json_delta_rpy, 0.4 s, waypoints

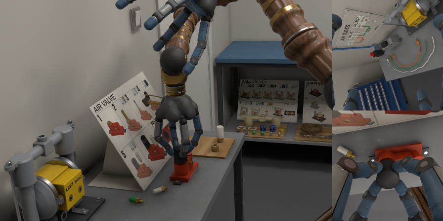R 623 192 100, 0 0 -100, -94 -33 0, 35, tips 0 -26 179, 27 -1 179, 1 29 178, -28 1 178. L 647 461 506, 74 28 -61, 2 -92 -40, 195, tips 0 110 179, 110 0 179, 0 -110 179, -110 0 179. Camera 548 1585 705, 7 -94 -32, -100 -5 -7

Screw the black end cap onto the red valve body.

{"right": {"position": {"x": -2.1, "y": 0.7, "z": -1.1}, "rotation": {"roll": 0.1, "pitch": 0.0, "yaw": -44.7}, "grip": 0.10, "thumb": {"thumb_x": 0.0, "thumb_y": 14.9, "thumb_z": -7.8}, "index": {"index_x": -23.0, "index_y": 0.7, "index_z": -11.9}, "middle": {"middle_x": -0.6, "middle_y": -22.5, "middle_z": -11.7}, "ring": {"ring_x": 19.6, "ring_y": -1.1, "ring_z": -10.7}}, "left": {"position": {"x": -0.1, "y": 0.2, "z": 0.0}, "ring": {"ring_x": -0.1, "ring_y": 0.0, "ring_z": 0.0}}}
